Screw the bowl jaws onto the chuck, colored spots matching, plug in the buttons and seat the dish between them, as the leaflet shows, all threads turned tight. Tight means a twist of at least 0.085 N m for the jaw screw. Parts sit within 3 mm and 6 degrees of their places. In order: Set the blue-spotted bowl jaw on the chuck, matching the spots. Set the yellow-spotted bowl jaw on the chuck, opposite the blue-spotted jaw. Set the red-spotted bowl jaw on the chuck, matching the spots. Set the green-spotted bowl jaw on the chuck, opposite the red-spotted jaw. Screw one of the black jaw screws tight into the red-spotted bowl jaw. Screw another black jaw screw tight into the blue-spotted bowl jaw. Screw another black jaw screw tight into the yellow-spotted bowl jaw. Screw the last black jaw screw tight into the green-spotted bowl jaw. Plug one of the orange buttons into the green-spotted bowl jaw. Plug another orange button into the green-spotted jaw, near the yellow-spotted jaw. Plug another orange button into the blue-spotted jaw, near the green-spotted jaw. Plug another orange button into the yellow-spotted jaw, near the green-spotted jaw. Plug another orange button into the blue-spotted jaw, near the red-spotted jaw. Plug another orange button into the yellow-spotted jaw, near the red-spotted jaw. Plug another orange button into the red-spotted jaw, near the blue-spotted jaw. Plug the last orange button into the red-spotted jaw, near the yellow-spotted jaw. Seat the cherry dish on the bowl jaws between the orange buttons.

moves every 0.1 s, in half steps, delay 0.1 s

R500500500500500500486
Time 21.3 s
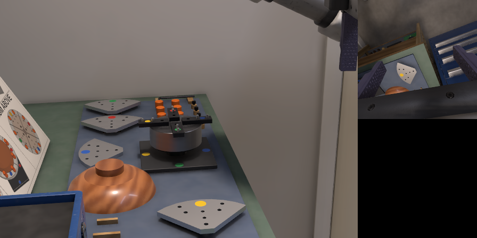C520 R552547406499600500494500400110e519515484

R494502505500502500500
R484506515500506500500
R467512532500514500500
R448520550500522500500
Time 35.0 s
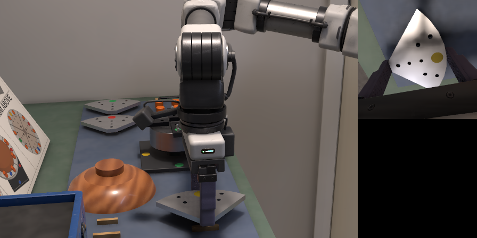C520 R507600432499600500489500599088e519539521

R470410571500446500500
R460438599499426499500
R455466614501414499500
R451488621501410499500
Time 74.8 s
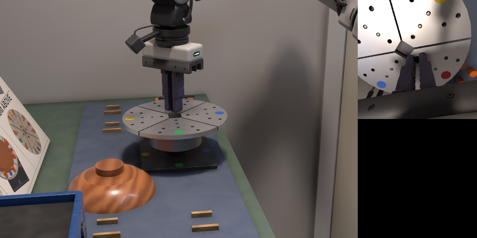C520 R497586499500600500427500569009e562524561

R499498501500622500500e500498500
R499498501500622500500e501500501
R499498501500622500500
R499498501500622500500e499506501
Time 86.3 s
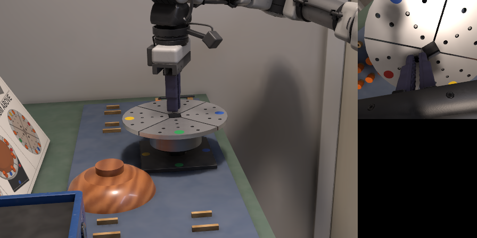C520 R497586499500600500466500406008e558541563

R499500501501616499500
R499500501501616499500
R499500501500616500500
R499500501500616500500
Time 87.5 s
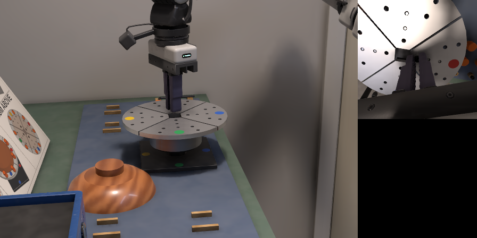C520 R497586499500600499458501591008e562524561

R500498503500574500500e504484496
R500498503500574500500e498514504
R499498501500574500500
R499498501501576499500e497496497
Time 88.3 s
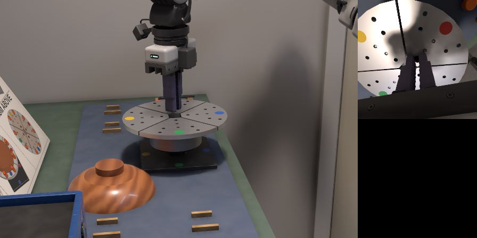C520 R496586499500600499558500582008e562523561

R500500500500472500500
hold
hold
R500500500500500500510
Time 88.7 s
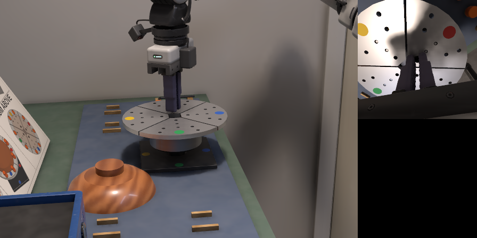C520 R496586499501600500541500591008e561524561

hold
hold
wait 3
R500498500
R501486501500498500500
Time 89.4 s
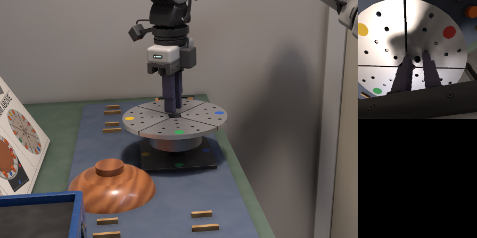C520 R496586499501600500541500591018e561524561

R503476506500490500504
R507478523500468500500
R514488542500444500500
R519498556500424500500
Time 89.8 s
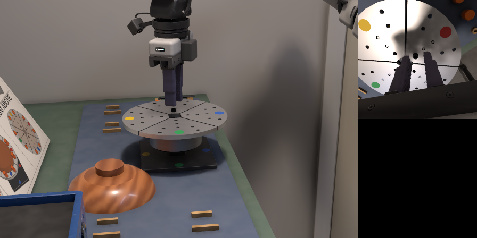C520 R497582501501600500532500595022e563523561

R521500562499414501500
R521500565500410500500
R520500566501408501500
R520500566501408501500
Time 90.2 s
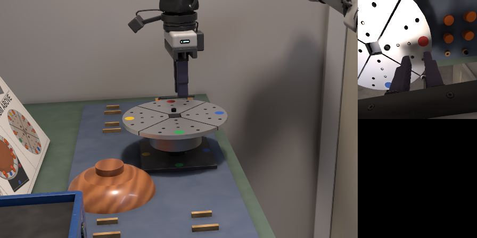C520 R501582513501600499476501597022e572530567

R521502565500410500500
R521504565500410500500
R521510565500408500500
R521522567501408501500e553508511
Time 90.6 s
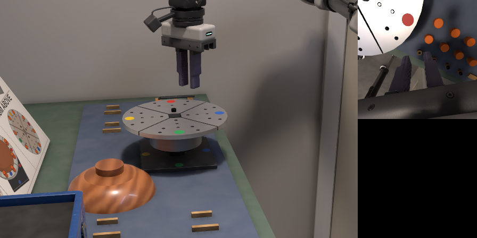C520 R505582526500600500422500563022e581537572

R520538563501414501500e552510509
R517558552501430501500
R511572536500448500500
R506562522500470500500
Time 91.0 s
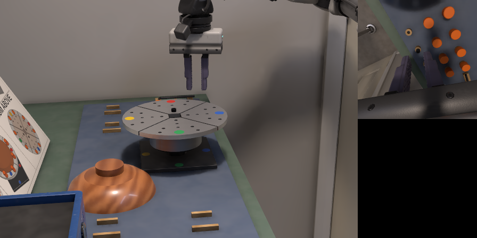C520 R509590539500600500400500509022e591542574

R502540509
R501518501
hold
hold
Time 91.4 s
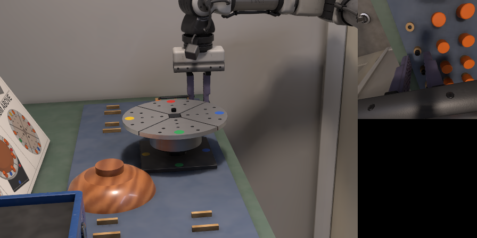C520 R510599541500600500400500496022e593548575

R500502500
R499512499
R499522499501500499500
R500528500
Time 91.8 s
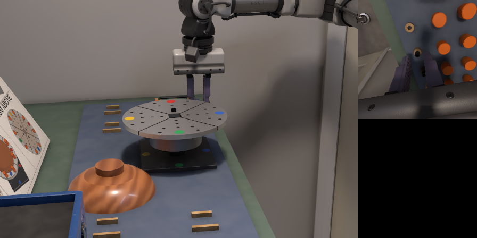C520 R510601541500600500400500496022e593548575

R500526500
R500516500
hold
hold
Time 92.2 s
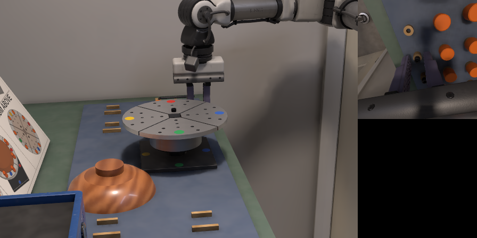C520 R510605541500600500400500496022e593550575

R500500500500500500478
hold
hold
hold
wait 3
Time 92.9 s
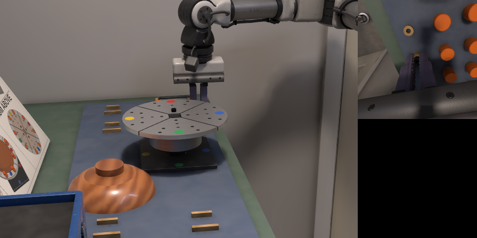C520 R510605541500600500400500496009e593550575

hold
R500488500
R501472499500498500500
R499446496500494500500
R498424489500486500500
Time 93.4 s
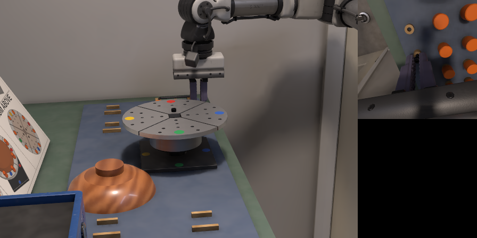C520 R510601541500600500400500495009e593549575

R496410471500464500500
R494412452500440500500
R492430437500424500500e467444487
R490454433499416499500e461456487
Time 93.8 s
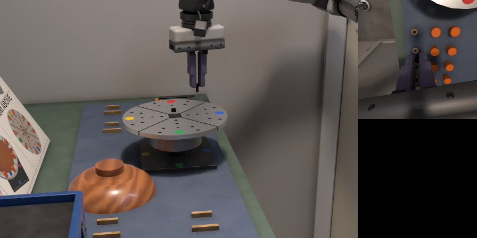C520 R509584534500600501406500465009e589541574

R490474430499414499500
R490486430499414501500
R490494433499414501500e458488487
R490496433500414500500e458476484
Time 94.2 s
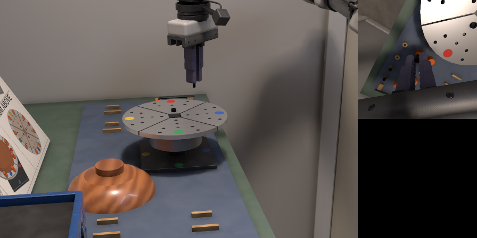C520 R507579520499600500443500418009e581536571

R492500432500414500500e451488482
R490500430500414500500
R490500433500414500500
R490500433500416500500
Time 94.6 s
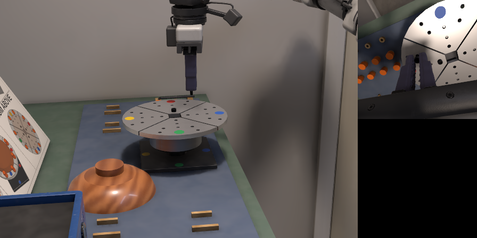C520 R505578506500600500501500400009e571534568

R493504439499424501500
R494506449499436501500
R496512466500456500500
R497518481500476500500
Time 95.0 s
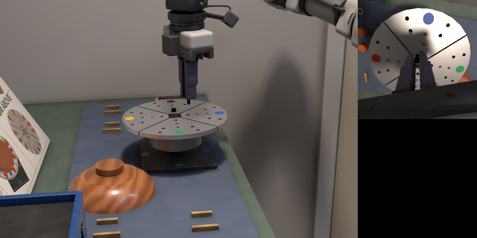C520 R504579495500600500550500413009e560537564

R499514493500490500500
hold
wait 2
R499502501
R499504501
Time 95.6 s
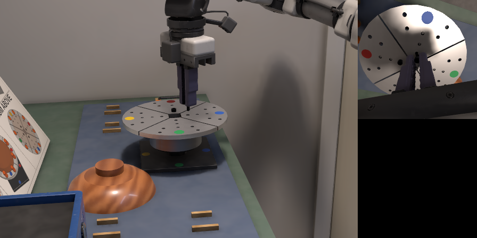C520 R503581493500600500556500417009e558539563

R499508501
R500510500
R500512500
R500512500
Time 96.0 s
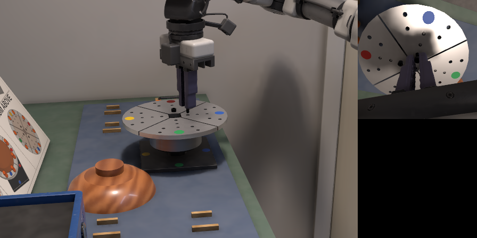C520 R503583493500600500556500417009e558540563

R500512500
R500512500
R500510500
hold
